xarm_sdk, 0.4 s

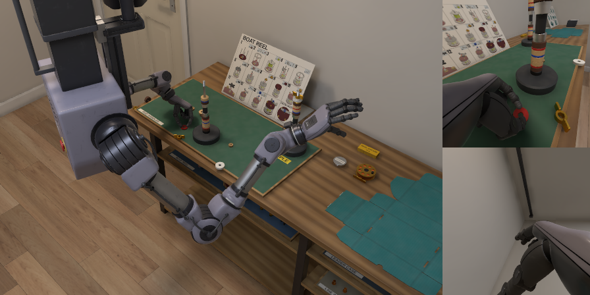R 684 -318 495, 92 -36 -18, 16 -9 98, 96, tips 15 -12 123, 26 105 124, 5 106 125, -16 106 122, -40 102 103. L 449 440 24, -18 -46 -87, -96 28 6, 6, tips 17 -31 122, 22 -60 123, 5 -44 69, -11 -40 60, -27 -38 55. Base. Camera -134 -1170 1369, 32 68 -66, 90 -44 -1
right.set_servo_cartesian([684.5, -317.6, 494.9, 100.6, -1.2, 68.4])
right.set_gripper_position(850)
right.move_thumb(15.0, -12.1, 123.1)
right.move_index(25.9, 105.5, 124.4)
right.move_middle(5.0, 106.4, 125.3)
right.move_ring(-16.1, 106.2, 121.7)
right.move_little(-39.7, 102.0, 103.2)
left.set_servo_cartesian([449.2, 440.0, 24.3, 176.3, -29.3, -104.2])
left.set_gripper_position(51)
left.move_thumb(17.1, -31.1, 122.4)
left.move_index(21.7, -60.0, 123.2)
left.move_middle(5.0, -43.6, 68.5)
left.move_ring(-11.4, -40.2, 60.0)
left.move_little(-27.2, -37.7, 54.9)
base.move(0.0, 0.0, 0.0)

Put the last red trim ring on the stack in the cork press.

right.set_servo_cartesian([684.4, -318.0, 495.1, 100.6, -1.2, 68.4])
right.move_index(25.9, 105.4, 124.4)
right.move_ring(-16.1, 106.2, 121.8)
left.set_servo_cartesian([447.1, 441.2, 33.5, 176.4, -29.2, -104.3])
left.set_gripper_position(0)
left.move_thumb(16.1, -37.1, 121.4)
left.move_index(21.7, -56.0, 122.2)
left.move_middle(5.0, -43.7, 63.5)
left.move_ring(-11.5, -41.5, 57.0)
left.move_little(-27.2, -39.0, 51.5)
base.move(0.0, -0.2, 0.0)
